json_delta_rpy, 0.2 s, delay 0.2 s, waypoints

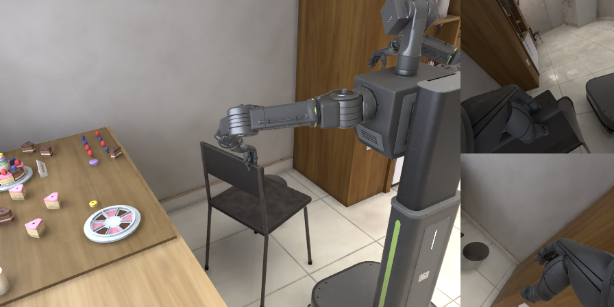R 550 -388 1058, 17 1 -99, 98 9 17, 49, tips 13 8 105, 17 70 105, 3 71 106, -10 71 102, -23 73 91. L 458 325 797, -22 -7 -97, -39 92 2, 14, tips 11 -22 105, 17 -49 106, 4 -50 105, -10 -51 102, -23 -51 92. Base. Camera -752 966 1642, 79 -36 -50, -44 -90 -5

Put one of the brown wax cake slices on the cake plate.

{"right": {"position": {"x": -0.7, "y": -1.3, "z": 0.0}, "rotation": {"roll": 0.3, "pitch": 0.0, "yaw": 0.4}, "thumb": {"thumb_x": 0.1, "thumb_y": 0.0, "thumb_z": 0.0}, "index": {"index_x": 0.0, "index_y": 0.5, "index_z": 0.2}, "ring": {"ring_x": 0.0, "ring_y": -0.2, "ring_z": 0.0}, "little": {"little_x": -0.1, "little_y": 0.8, "little_z": 0.5}}, "left": {"position": {"x": -4.7, "y": -11.9, "z": 5.4}, "rotation": {"roll": 0.1, "pitch": -0.3, "yaw": 0.5}, "grip": 0.00, "thumb": {"thumb_x": 5.5, "thumb_y": -34.3, "thumb_z": -16.5}, "index": {"index_x": -1.0, "index_y": 19.5, "index_z": -8.9}, "middle": {"middle_x": 0.1, "middle_y": 7.8, "middle_z": -3.8}, "ring": {"ring_x": 0.8, "ring_y": 4.5, "ring_z": -2.0}, "little": {"little_x": 0.7, "little_y": 2.0, "little_z": -0.7}}, "base": {"forward": -0.2, "left": 0.1, "turn_left": 0.0}}
